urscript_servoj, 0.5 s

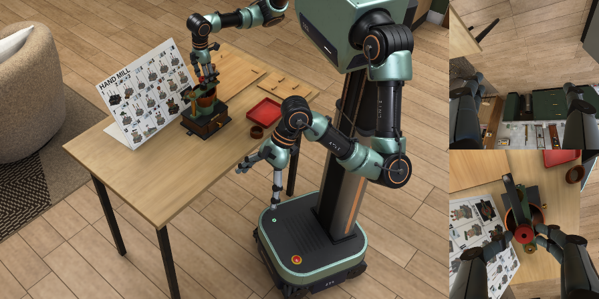R joints -5 36 113 37 -103 -92, 385 -373 241, 0 0 -100, -27 96 0, 37, tips 0 -27 145, 12 27 147, -12 26 146. L joints 7 36 132 30 -108 -58, 470 333 411, 44 8 -89, -18 98 0, 126, tips 0 75 145, 12 -74 147, -12 -74 147. Torso joints 920. Base. Camera 817 1032 1382, -24 -64 -73, -93 36 -2
servoj([-0.0957, 0.6368, 1.9678, 0.6483, -1.7968, -1.6079]) # right
rq_move(181) # right
set_thumb([0.000, -0.027, 0.145]) # right
set_index([0.012, 0.027, 0.147]) # right
set_middle([-0.012, 0.026, 0.146]) # right
servoj([0.1276, 0.6227, 2.3111, 0.5307, -1.8829, -1.0151]) # left
rq_move(0) # left
set_thumb([0.000, 0.075, 0.145]) # left
set_index([0.012, -0.074, 0.147]) # left
set_middle([-0.012, -0.074, 0.147]) # left
set_torso([0.920])
set_base([0.000, 0.000, 0.0000])

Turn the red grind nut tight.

servoj([-0.1043, 0.6474, 1.9698, 0.6605, -1.7775, -2.7573]) # right
rq_move(199) # right
set_thumb([0.000, -0.022, 0.145]) # right
set_index([0.012, 0.022, 0.147]) # right
set_middle([-0.012, 0.022, 0.146]) # right
